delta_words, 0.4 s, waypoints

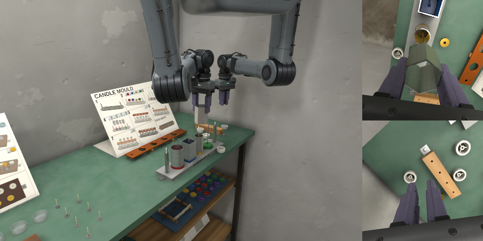R 221 349 1195, 0 100 1, -90 0 -43, 16. L 86 311 965, 0 100 -1, -82 0 58, 48. Base. Camera 521, 0 35 94, 100 0 0

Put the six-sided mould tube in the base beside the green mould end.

R tipaway 0 L right 34 down 25 away 34 cw 4 close 6 B500500500
